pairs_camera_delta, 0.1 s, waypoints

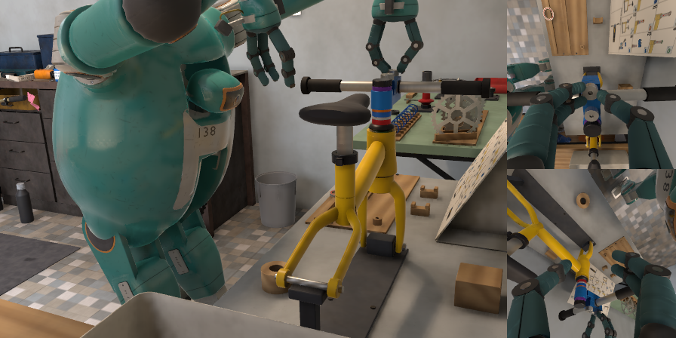R 45 -167 962, 30 87 39, -44 -24 87, 58, tips 0 -38 145, 12 37 147, -12 37 147. L 283 -210 1077, 5 95 29, 85 11 -51, 14, tips 0 16 145, 12 -16 146, -12 -14 146. Base. Camera 522, -6 -95 -30

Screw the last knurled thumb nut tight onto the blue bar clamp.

R: position x=+0 y=+0 z=+0 rotation rx=+0.1 ry=+0.4 rz=+0.4 grip=+1 thumb thumb_x=+0 thumb_y=+1 thumb_z=+0 index index_x=+0 index_y=+0 index_z=+0 middle middle_x=+0 middle_y=+0 middle_z=+0 | L: position x=+0 y=+1 z=-1 rotation rx=+2.6 ry=+49.4 rz=+15.4 grip=-13 thumb thumb_x=+0 thumb_y=-5 thumb_z=-1 index index_x=+0 index_y=+7 index_z=-2 middle middle_x=+0 middle_y=+7 middle_z=-1 | base forward=+0 left=+0 turn_left=+0.0
